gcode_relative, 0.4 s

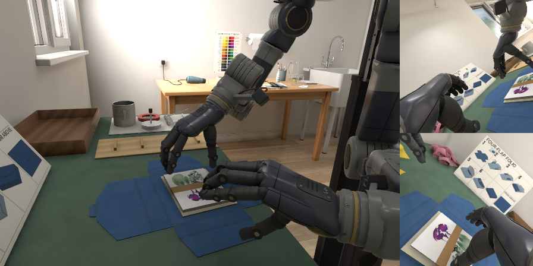R 412 85 62, 10 5 -99, 94 33 11, 92, tips 15 -7 124, 21 100 126, 4 99 125, -13 99 122, -28 97 106. L 381 289 92, 66 -40 -64, -55 33 -77, 70, tips 15 -4 124, 21 -89 125, 4 -89 125, -13 -90 122, -28 -92 108. Base. Camera 476 591 317, -15 -93 -33, -99 15 2

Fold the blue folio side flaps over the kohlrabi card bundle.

T1 G91 G1 X21.6 Y-47.5 Z10.5 A6.2 B-8.9 C9.3 S75.3
T1 M100 (thumb) 0.2 5.2 -0.1
T1 M100 (index) -0.1 -6.3 0.0
T1 M100 (middle) 0.0 -6.9 -0.2
T1 M100 (ring) 0.1 -5.4 0.3
T1 M100 (little) 0.0 -5.0 2.5
T2 G91 G1 X0.0 Y-0.4 Z0.1 A0.0 B0.0 C0.0 S70.6
